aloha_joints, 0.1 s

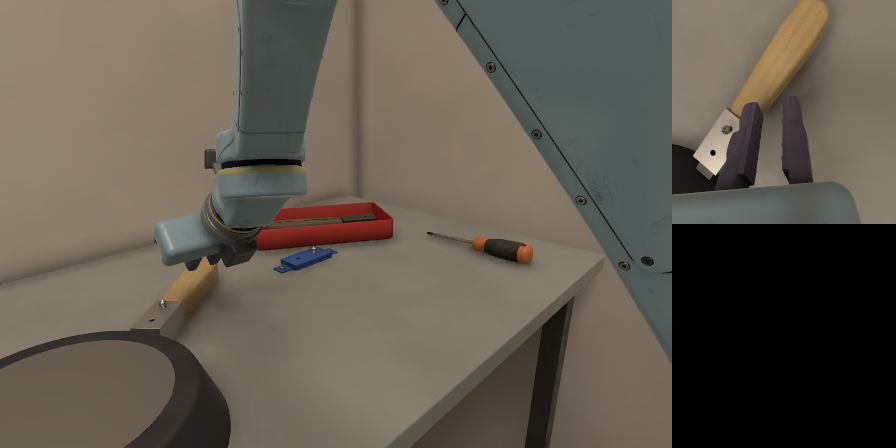R joints -35 31 -43 116 -56 -19 -100, 637 11 78, 71 -4 -70, -6 -100 0, 18. Torso joints 430. Camera 140 272 293, 68 -67 -31, -70 -71 -1
[-0.606, 0.549, -0.744, 2.030, -0.980, -0.333, -1.746, 0.25, 0.430]

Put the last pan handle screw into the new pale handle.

[-0.468, 0.567, -0.740, 2.016, -1.011, -0.433, -1.739, 0.25, 0.430]
